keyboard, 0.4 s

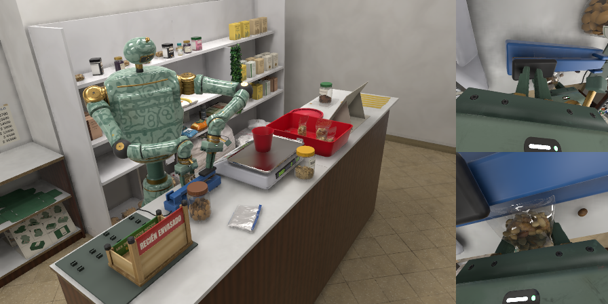R -248 911 1517, 0 100 -1, -62 -1 -78, 55. L -136 826 1536, -21 94 -27, -65 -33 -68, 11. Base. Camera 942, -2 44 90, 100 5 0

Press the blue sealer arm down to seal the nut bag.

R> x1
